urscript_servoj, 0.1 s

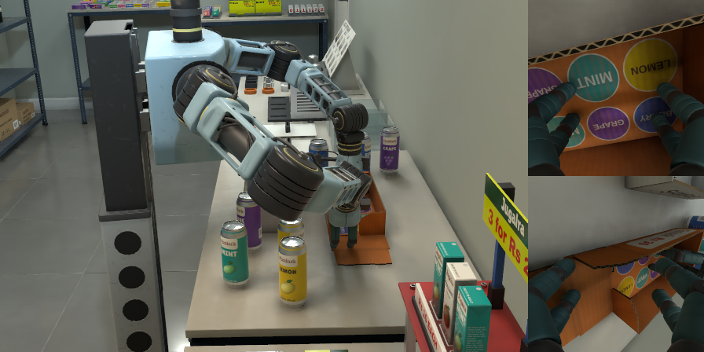R joints 56 69 -90 125 -92 33 141, 358 -97 56, 10 69 -72, 10 71 69, 79, tips 19 -48 131, 19 47 132, -19 48 131, -19 -48 131. L joints 77 34 -102 101 -105 73 138, 430 104 17, 0 0 -100, 37 93 0, 80, tips 19 48 132, 19 -47 131, -19 -48 131, -19 47 131. Torso joints 682. Base. Camera 24 -1410 699, 12 92 -36, 99 -14 -3
servoj([0.9760, 1.2076, -1.5621, 2.1826, -1.6033, 0.5762, 2.4631]) # right
rq_move(74) # right
set_thumb([0.019, -0.048, 0.131]) # right
set_index([0.019, 0.047, 0.132]) # right
set_middle([-0.019, 0.048, 0.131]) # right
set_ring([-0.019, -0.048, 0.131]) # right
servoj([1.3477, 0.5976, -1.7847, 1.7629, -1.8313, 1.2792, 2.4154]) # left
rq_move(73) # left
set_thumb([0.019, 0.048, 0.132]) # left
set_index([0.019, -0.047, 0.131]) # left
set_middle([-0.019, -0.048, 0.131]) # left
set_ring([-0.019, 0.047, 0.131]) # left
set_torso([0.682])
set_base([0.000, 0.000, 0.0000])

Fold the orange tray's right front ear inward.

servoj([0.9624, 1.1674, -1.5736, 2.2331, -1.7543, 0.5755, 2.6249]) # right
rq_move(73) # right
set_index([0.019, 0.048, 0.132]) # right
set_ring([-0.019, -0.047, 0.132]) # right
servoj([1.3325, 0.5962, -1.7935, 1.7516, -1.8395, 1.2625, 2.4122]) # left
rq_move(65) # left
set_index([0.019, -0.051, 0.131]) # left
set_middle([-0.019, -0.047, 0.131]) # left
set_ring([-0.019, 0.048, 0.131]) # left
set_base([0.000, 0.000, -0.0004])
